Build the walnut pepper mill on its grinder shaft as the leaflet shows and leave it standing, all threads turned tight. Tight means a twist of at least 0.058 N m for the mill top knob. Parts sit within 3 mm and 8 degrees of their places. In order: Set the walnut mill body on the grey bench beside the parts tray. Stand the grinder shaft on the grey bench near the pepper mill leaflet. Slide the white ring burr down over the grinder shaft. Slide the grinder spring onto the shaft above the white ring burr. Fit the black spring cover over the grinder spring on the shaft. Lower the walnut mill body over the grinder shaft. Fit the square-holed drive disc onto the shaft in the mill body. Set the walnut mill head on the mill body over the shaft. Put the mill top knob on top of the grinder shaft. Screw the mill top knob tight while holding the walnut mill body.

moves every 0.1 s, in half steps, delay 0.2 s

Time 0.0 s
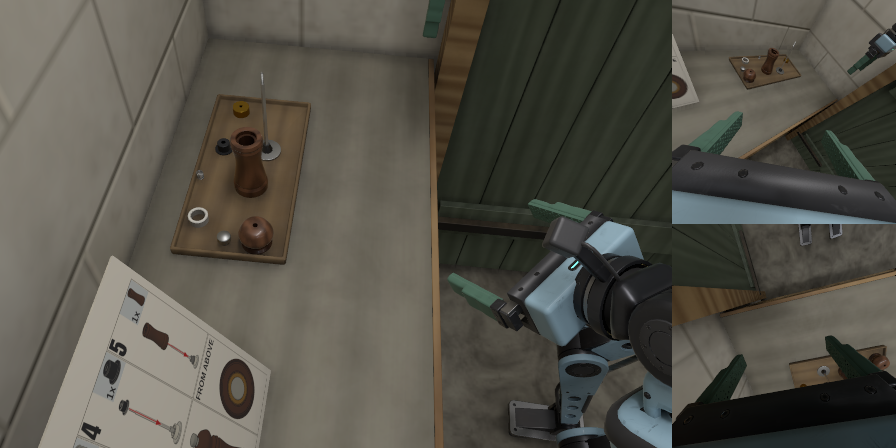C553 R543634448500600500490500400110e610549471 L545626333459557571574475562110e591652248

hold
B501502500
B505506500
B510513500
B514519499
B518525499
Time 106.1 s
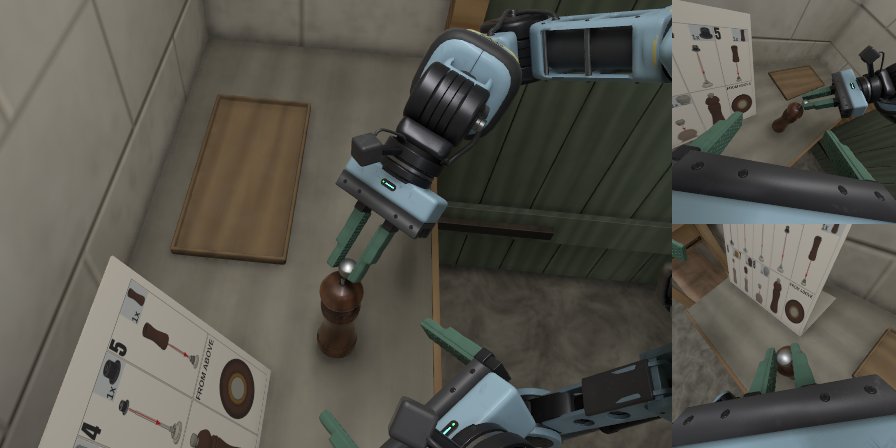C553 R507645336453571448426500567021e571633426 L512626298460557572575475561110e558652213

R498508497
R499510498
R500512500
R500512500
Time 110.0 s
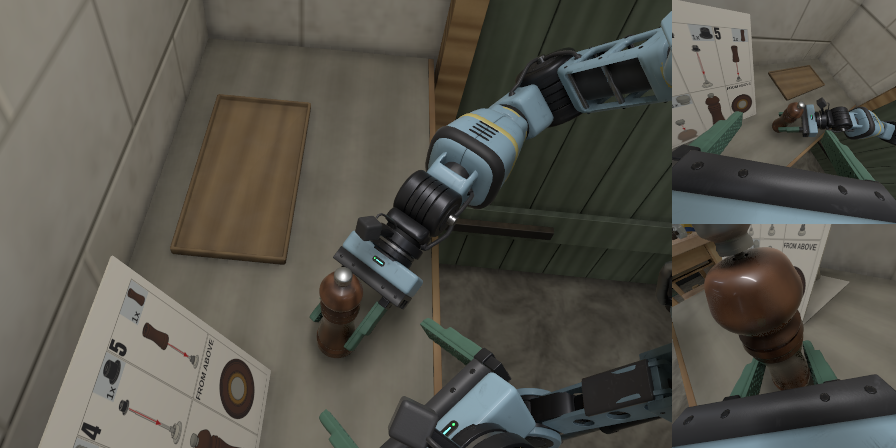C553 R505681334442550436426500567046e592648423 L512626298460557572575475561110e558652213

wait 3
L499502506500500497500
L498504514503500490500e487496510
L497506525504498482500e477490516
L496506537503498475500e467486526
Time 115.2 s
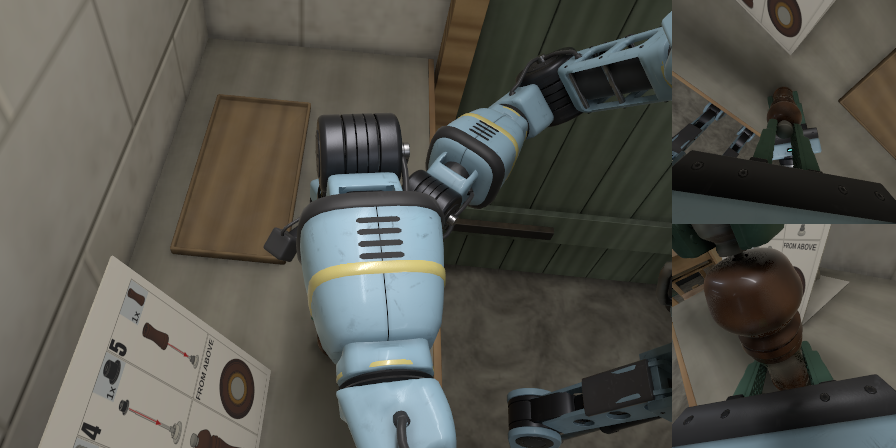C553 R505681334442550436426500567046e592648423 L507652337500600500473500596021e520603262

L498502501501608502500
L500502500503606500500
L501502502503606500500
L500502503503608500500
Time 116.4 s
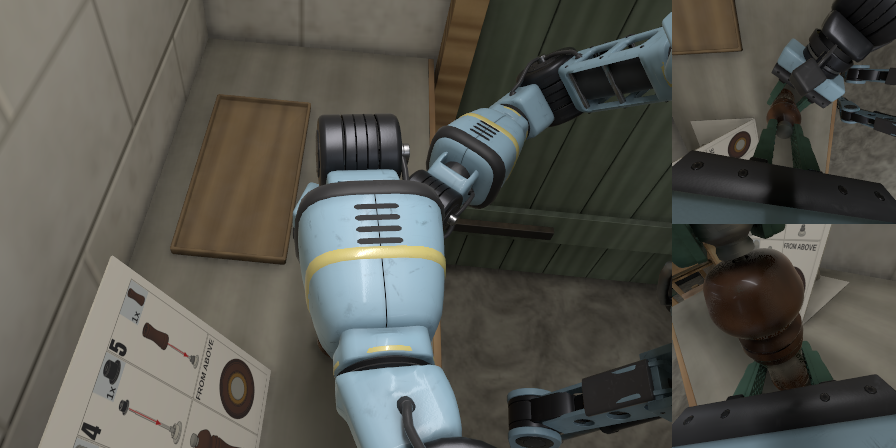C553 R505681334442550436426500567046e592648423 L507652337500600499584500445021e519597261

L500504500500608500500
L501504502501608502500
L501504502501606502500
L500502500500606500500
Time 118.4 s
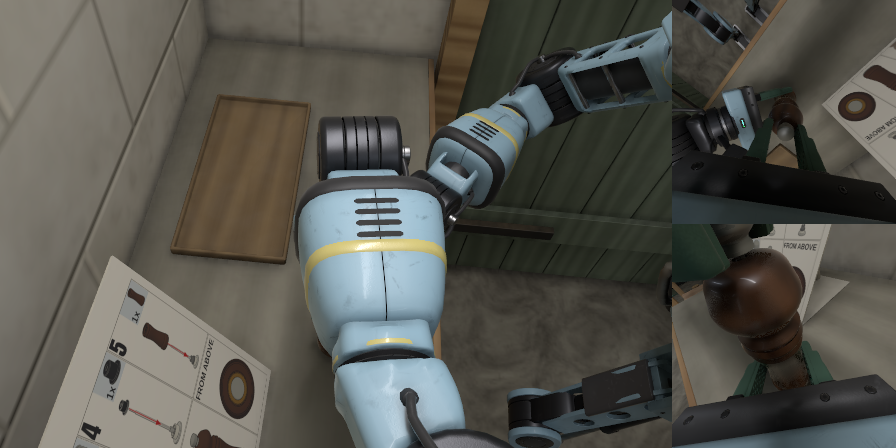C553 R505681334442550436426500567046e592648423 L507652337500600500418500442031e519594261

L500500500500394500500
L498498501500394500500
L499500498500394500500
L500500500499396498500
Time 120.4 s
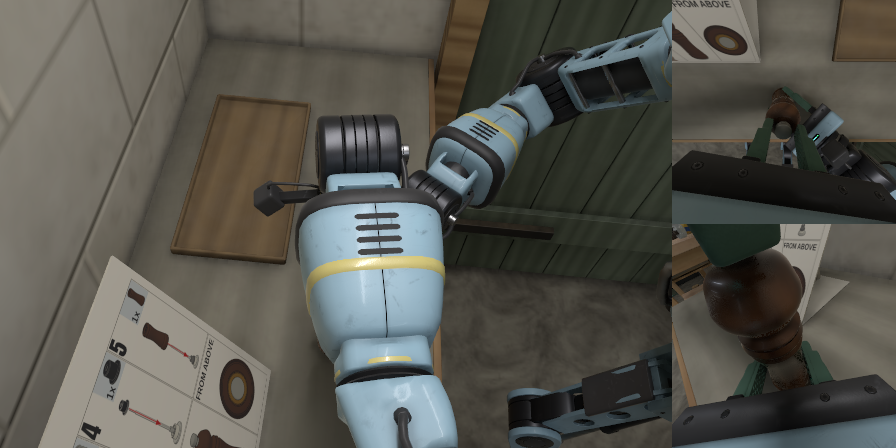C553 R505681334442550436426500567046e592648423 L507652337500600500512500599031e520602261

L500500500499396498500
L500500500499396498500
L500502500500396500500
L500500500500422500500
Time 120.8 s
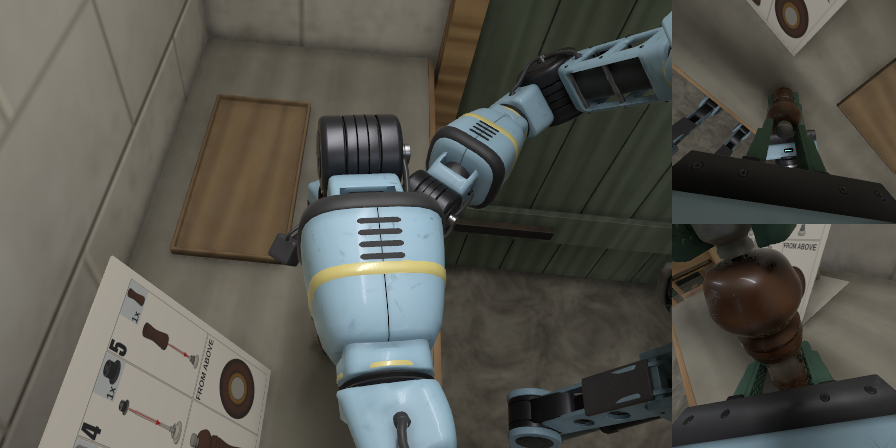C553 R505681334442550436426500567046e592648423 L507652337500600500437500578031e520604262

L500500500500464500500
hold
L501500502500500500481
L500500500
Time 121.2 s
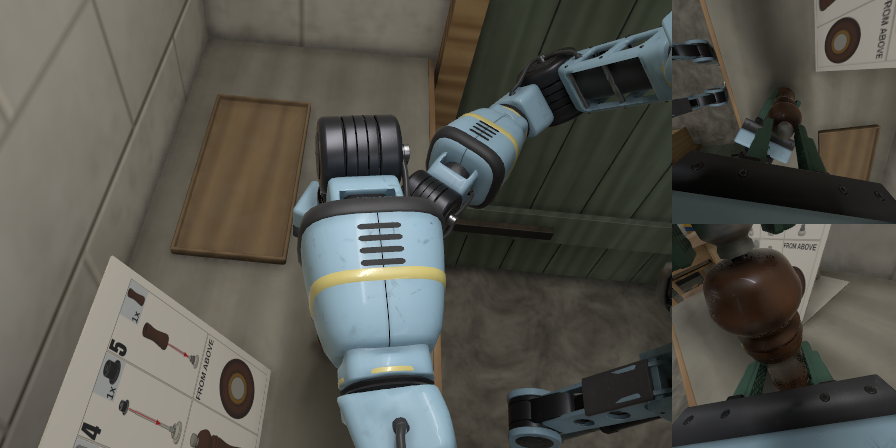C553 R505681334442550436426500567046e592648423 L507652337500600500409500542031e521606262

hold
hold
hold
L500500500500528500500
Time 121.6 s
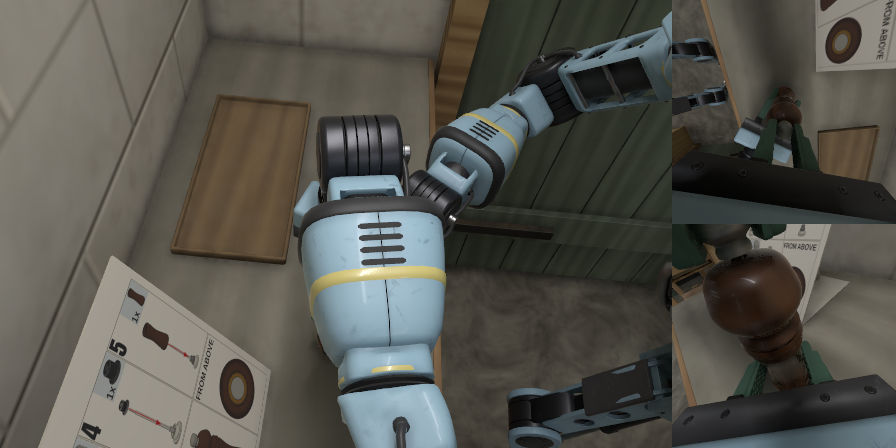C553 R505681334442550436426500567046e592648423 L507652337500600500409500542021e521606262

L500500500500572500500
L500500500500598500500
L500500500501604502500
L500500500501606502500
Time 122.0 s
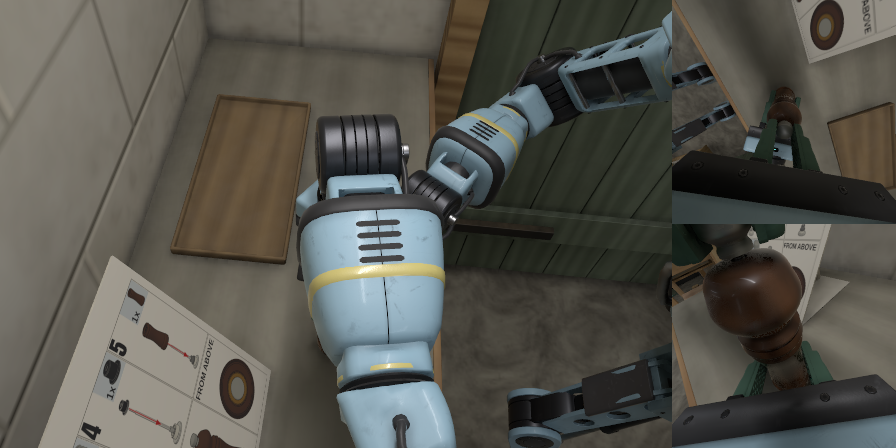C553 R505681334442550436426500567046e592648423 L507652337501600500437501578021e520604262

L498500501501606502500
L498500501501606502500
L498500501501606502500
L500502503503606500500
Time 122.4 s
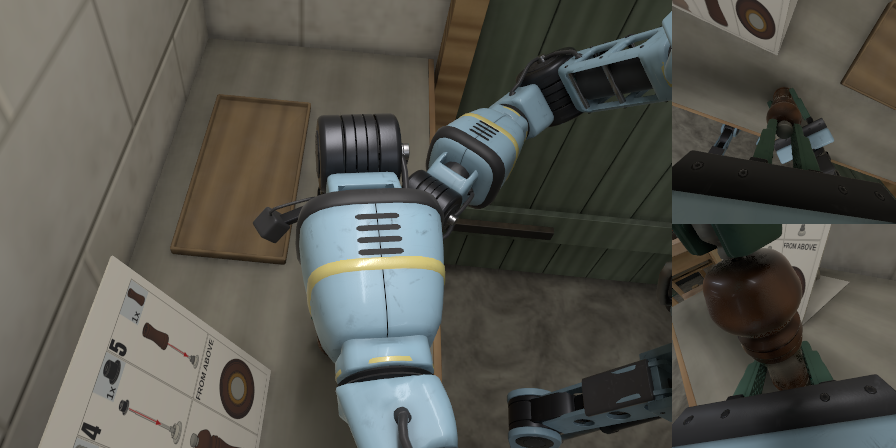C553 R505681334442550436426501567046e592648423 L507652337500600499512501599021e520601262

L501502502503606500500
L500502500503604500500
L498502501502604499500
L500502503500606500500
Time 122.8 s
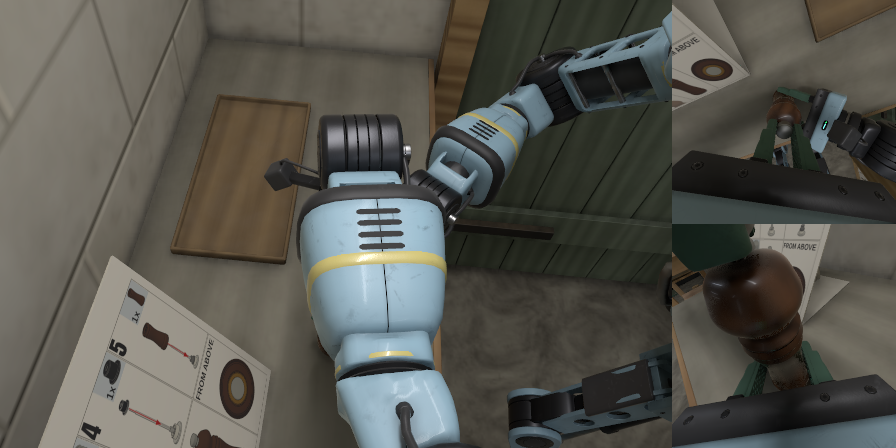C553 R505681334442550436426500567046e592648423 L507652337500600500579500561021e519599261

L501502502500606500500
L501502502502606499500
L500502500502606499500
L500502500502606499500
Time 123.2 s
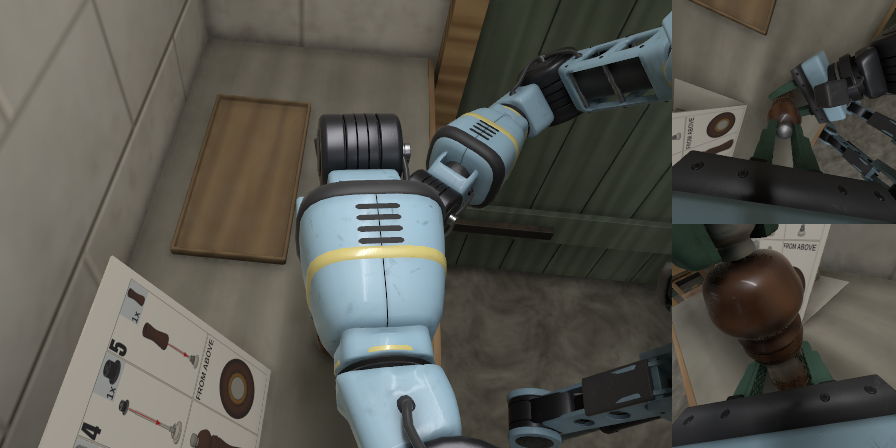C553 R505681334442550436426500567046e592648423 L507652337500600500599500486021e519597262

L500502500501606502500
L500502500501606502500
L500502500501606502500
L498502501500604500500
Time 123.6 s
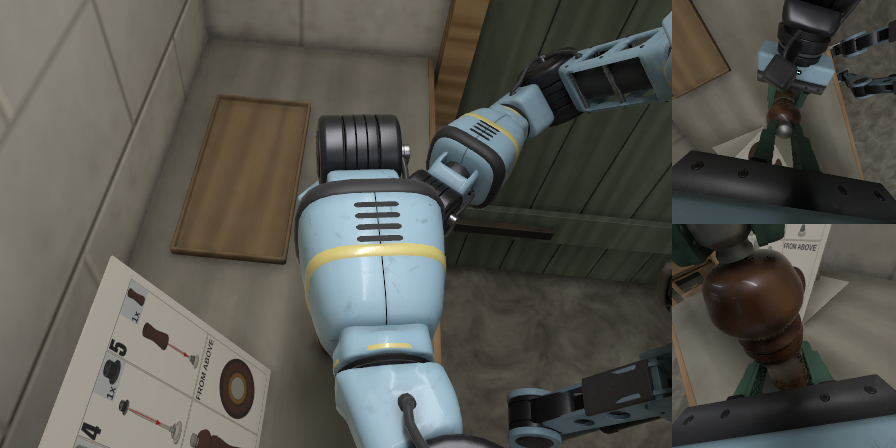C553 R505681334442550436426500567046e592648423 L507652337500600500559500419021e519596261

L498502501500606500500
L501502502503606500500
L501502502503606500500
L500502500500606500500
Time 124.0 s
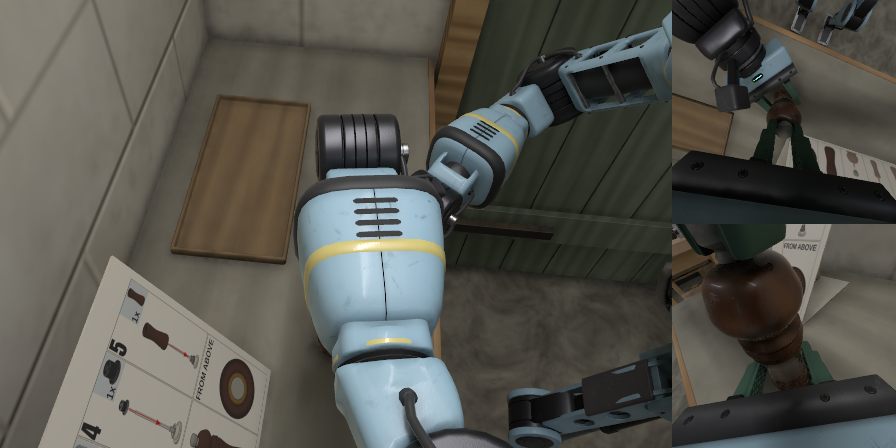C553 R505681334442550436426500567046e592648423 L507652337500600500483500401021e519595261

L500502500500604500500
L500502500500604500500
L500502500500606500500
L500502500502578499500
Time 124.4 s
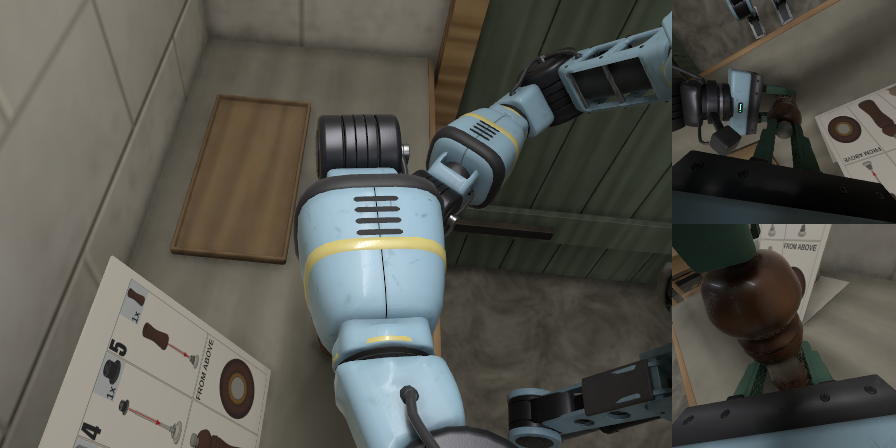C553 R505681334442550436426500567046e592648423 L507652337500600500418500443021e519594262

L500500500503536500500
hold
L500500500500500500500
hold
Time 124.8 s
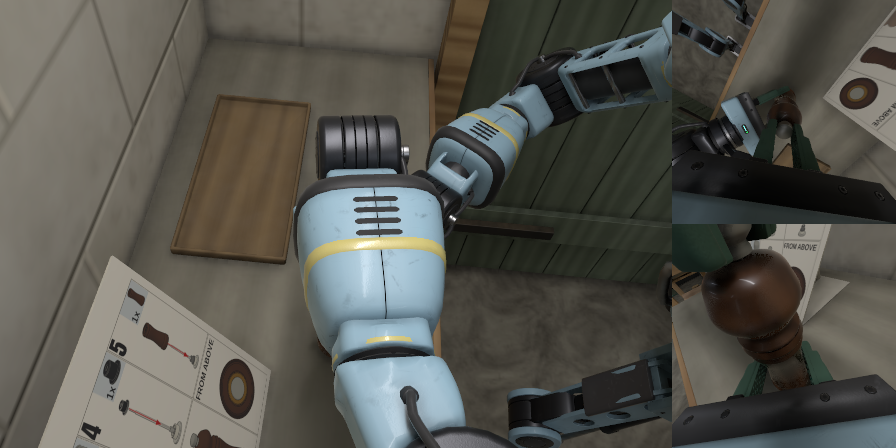C553 R505681334442550436426500567046e592648423 L507652337500600500403500476021e519594261

L500500500500500500510
hold
hold
L500500500
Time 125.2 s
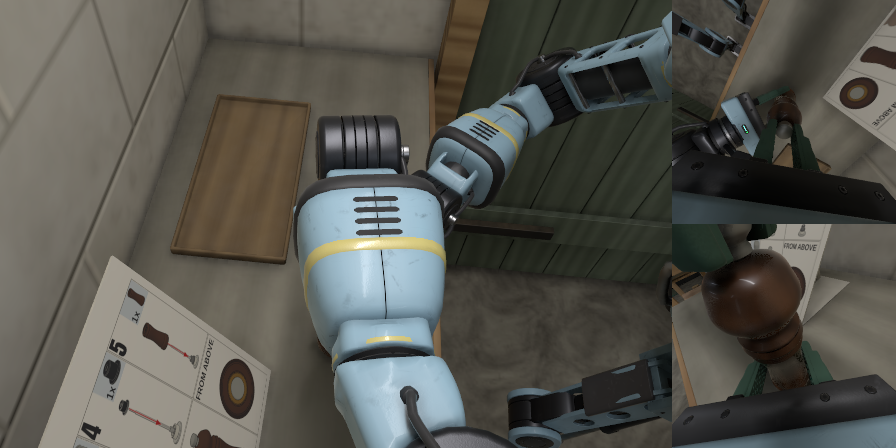C553 R505681334442550436426500567046e592648423 L507652337500600500403500476031e519594261

hold
L500500500500472500500
L500500500500428500500
L500502500499402498500
L500502500499396498500
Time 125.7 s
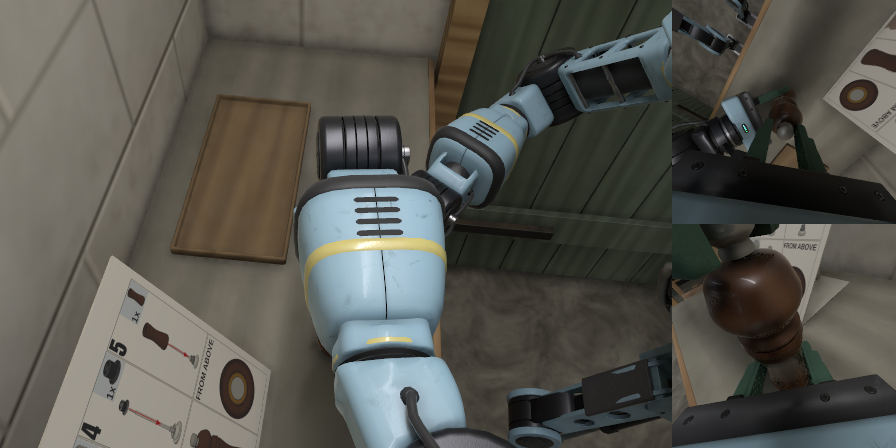C553 R505681334442550436426500567046e592648423 L507652337500600500408500460031e519594261

L500500500500394500500
L500500500500394500500
L500500500499394498500
L500500500499396498500
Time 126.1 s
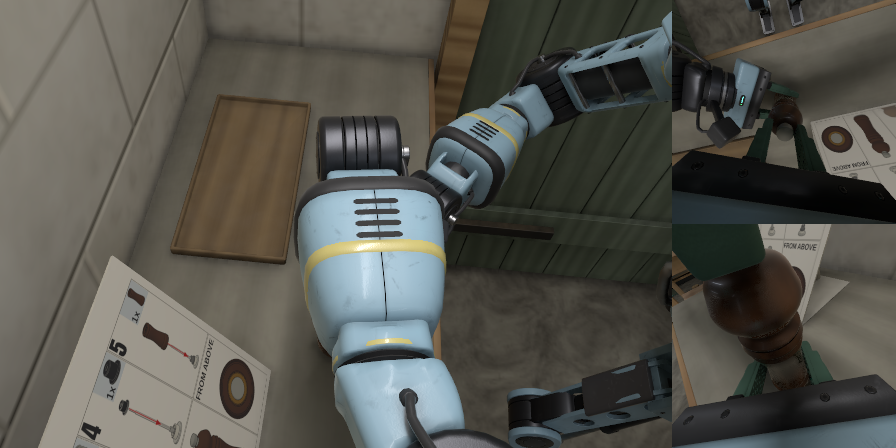C553 R505681334442550436426500567046e592648423 L507652337500600500464500407031e519595261

L500500500500396500500
L500500500500394500500
L500500500500394500500
L498500501500394500500
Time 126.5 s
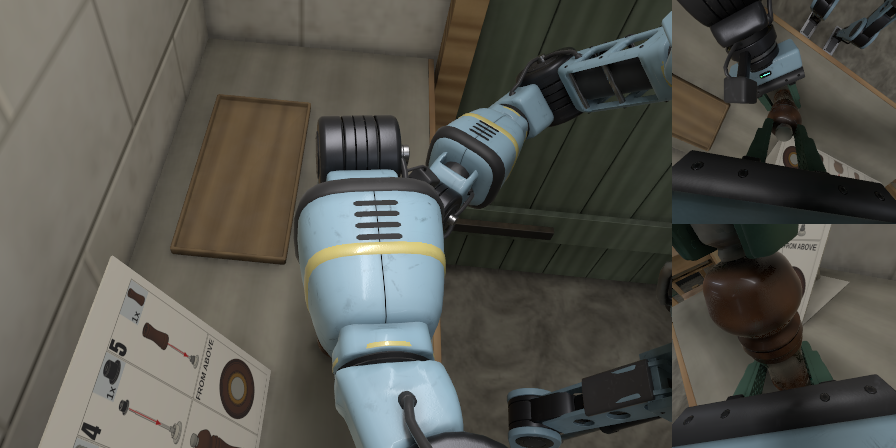C553 R505681334442550436426500567046e592648423 L507652337500600500541500409031e519596261

L500500500500394500500
L500500500499394498500
L500500500499394498500
L500500500500394500500
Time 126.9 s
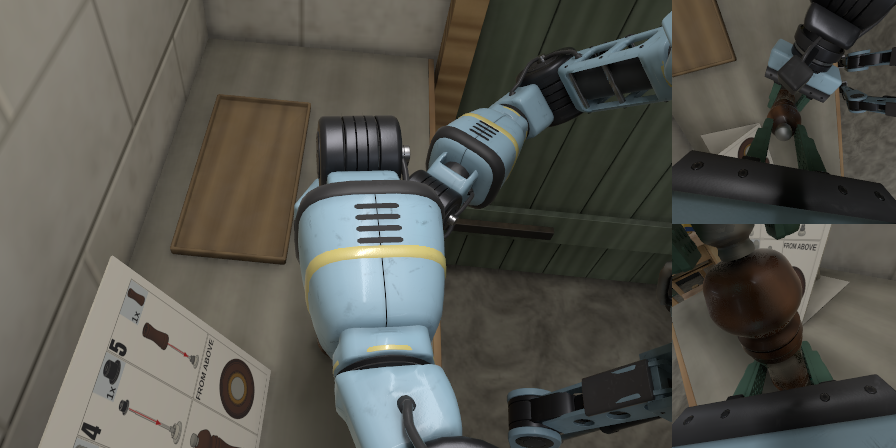C553 R505681334442550436426500567046e592648423 L507652337500600500594500466031e519597261

L500500500500394500500
L500500500500394500500
L500500500500396500500e502516503
L500502500499396498500
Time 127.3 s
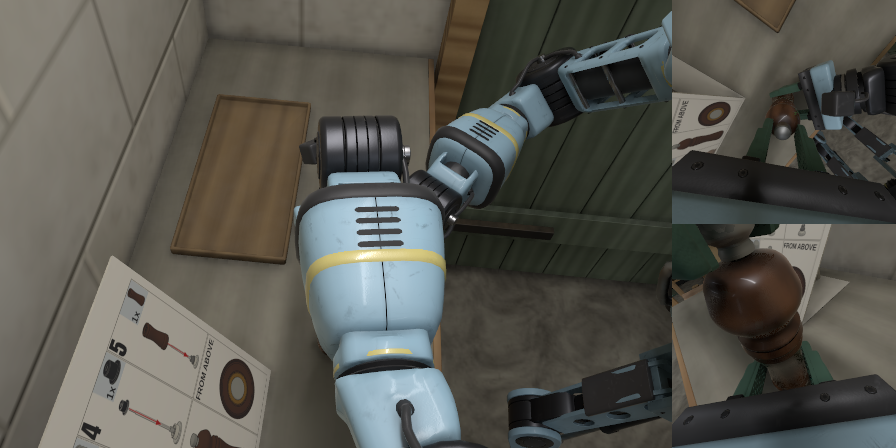C553 R505681334442550436426500567046e592648423 L507652337500600500590500544031e519598261

L500502500499394498500
L500500500500394500500
L500500500500394500500
L500500500499394498500
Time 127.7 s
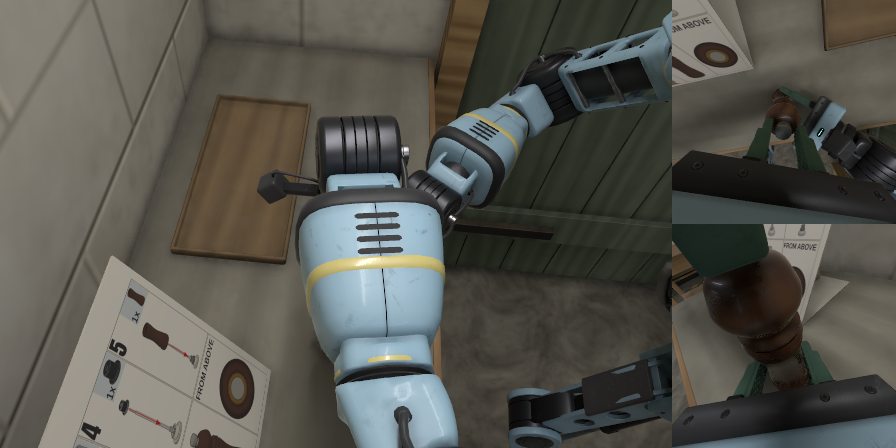C553 R505681334442550436426500567046e592648423 L507652337500600500532500595031e520602261

L498500501499394498500
L500500500500396500500
L500500500500396500500
L500500500499394498500
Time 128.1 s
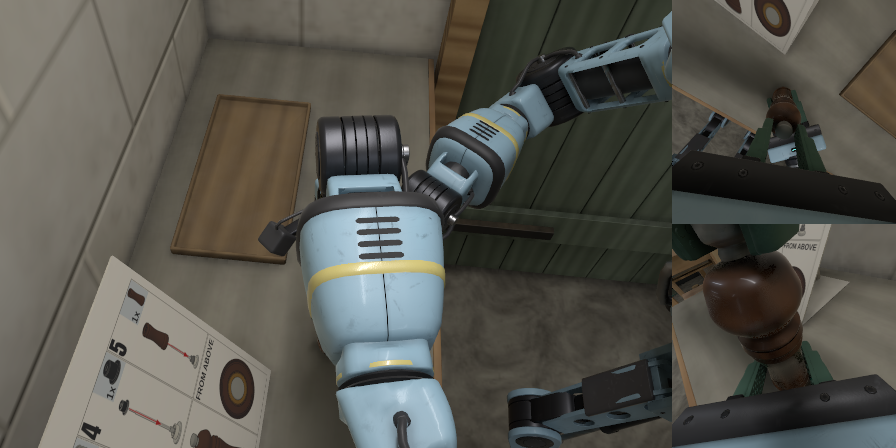C553 R505681334442550436426500567046e592648423 L507652337500600500454500589031e520604262

L500500500499422498500
L500500500500466500500
L500500500500492500500
L500500500500500500481
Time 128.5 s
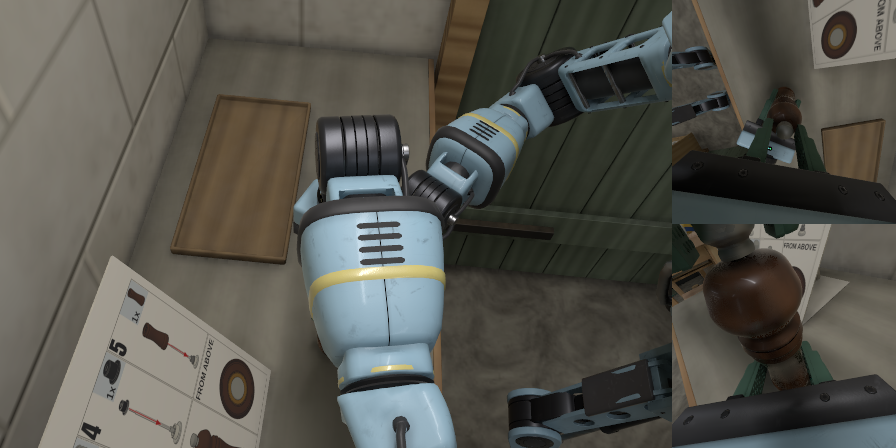C553 R505681334442550436426500567046e592648423 L507652337500600500410500544031e521606262

hold
hold
hold
hold
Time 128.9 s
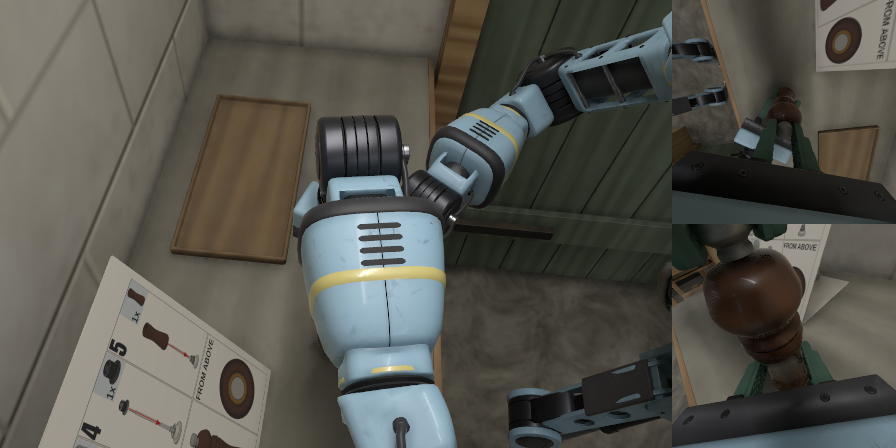C553 R505681334442550436426500567046e592648423 L507652337500600500410500543021e521606262

L500500500500528500500
L500502500500570500500
L500502500500596500500
L500502500501604502500
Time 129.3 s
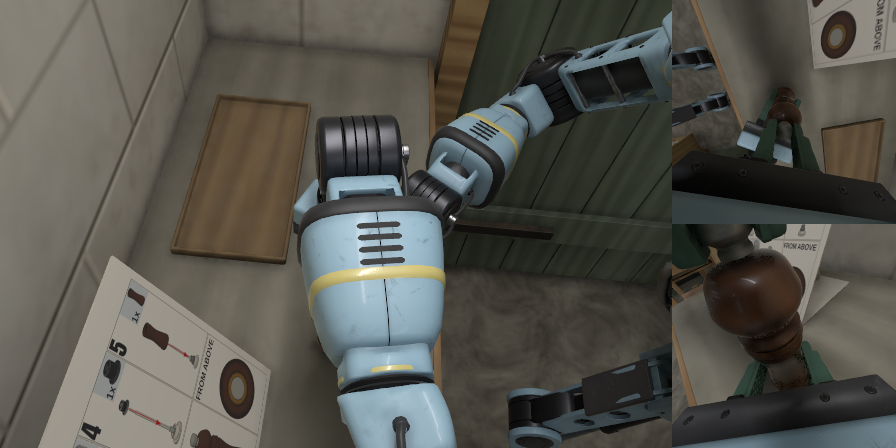C553 R505681334442550436426500567046e592648423 L507652337501600500423500564021e520605262

L500502500501606502500
L501502502501606502500
L501502502501606502500
L500502503501606502500
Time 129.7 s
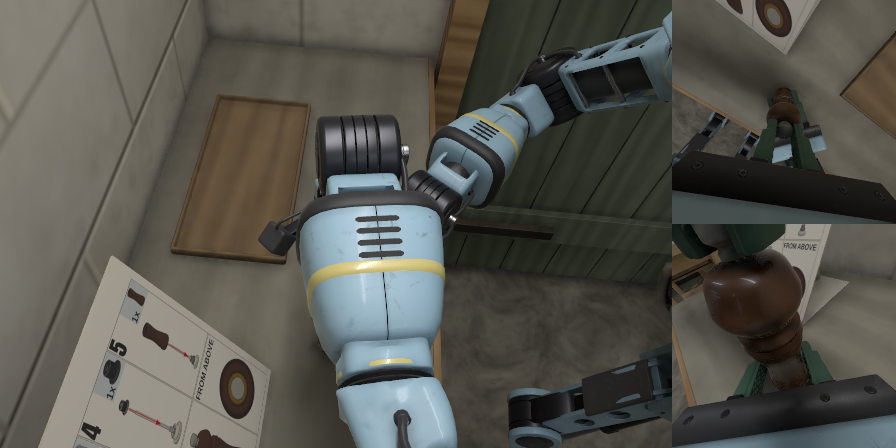C553 R505681334442550436426500567046e592648423 L507652337500600499491501600021e520602262

L498502501503606500500
L500502500502604499500
L501502502502604499500
L501502502502606499500
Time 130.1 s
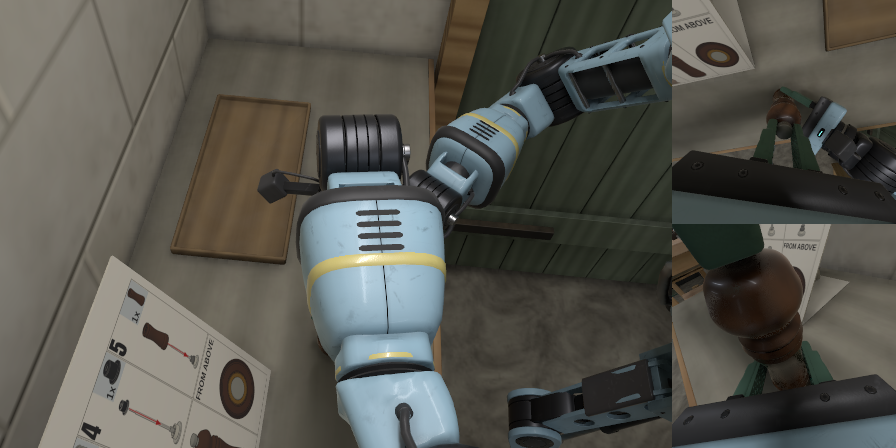C553 R505681334442550436426500567046e592648423 L507652337500600500565500576021e519600261

L501502502502606499500
L501502502503606500500
L501502502503606500500
L500502500500606500500
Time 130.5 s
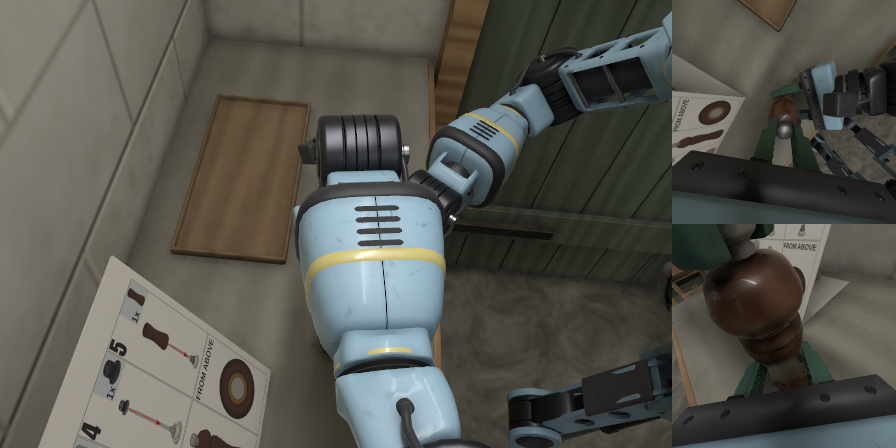C553 R505681334442550436426500567046e592648423 L507652337500600500600500506021e519598261

L498502501500606500500
L498502501500606500500
L500502500501606502500
L501502502501604502500
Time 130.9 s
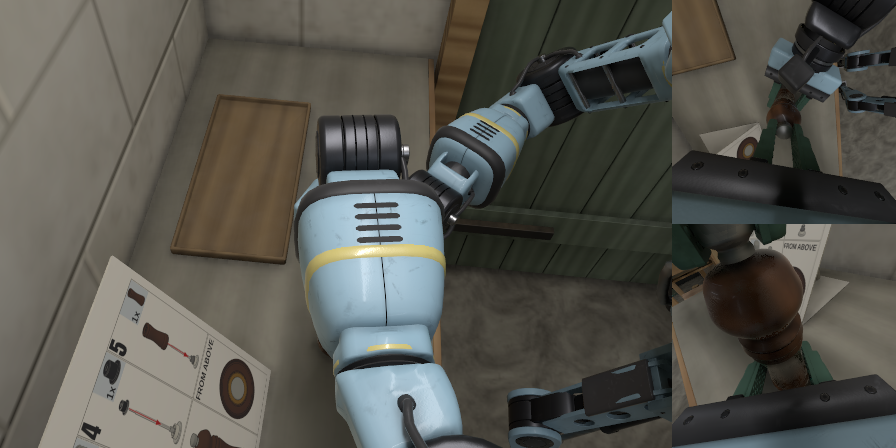C553 R505681334442550436426500567046e592648423 L507652337500600499574499433021e519596261

L501502502501604502500
L500502500502606499500
L500502500502606499500
L500502500502606499500
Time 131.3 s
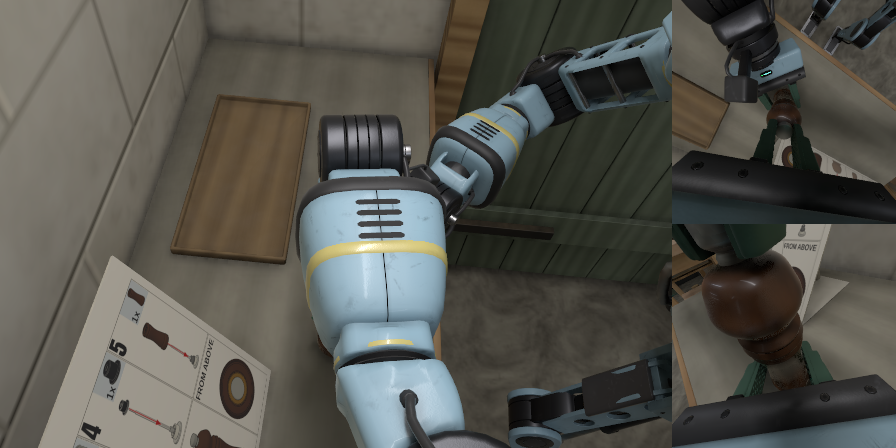C553 R505681334442550436426500567046e592648423 L507652337500600500504500400021e519595261

L501502502501606502500
L501502502501606502500
L501502502502606499500
L500502500502606499500
